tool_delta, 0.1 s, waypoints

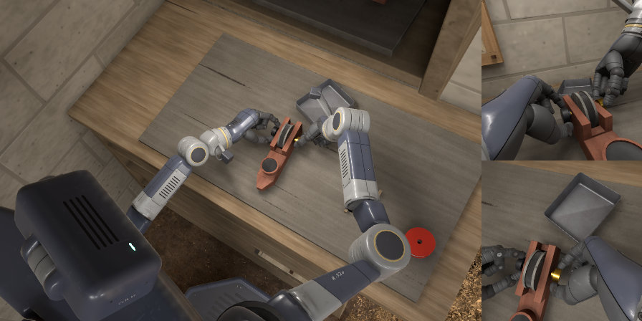R 4 1105 586, -72 68 -12, 40 55 73, 14, tips 15 26 124, 15 66 126, 6 43 74, -10 41 66, -22 39 60. L -72 1104 622, 70 71 6, -43 49 -76, 16, tips 15 -25 124, 15 -69 125, 6 -44 74, -10 -40 66, -22 -39 60. Base. Camera 1165, -13 89 43, 99 14 0

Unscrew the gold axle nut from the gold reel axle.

R500500500514500510494t500503500i500494499m500500500r500499500l500500500 L499499500514500510494t500496500i500505500m500500500r500500500l500500500 B500500500
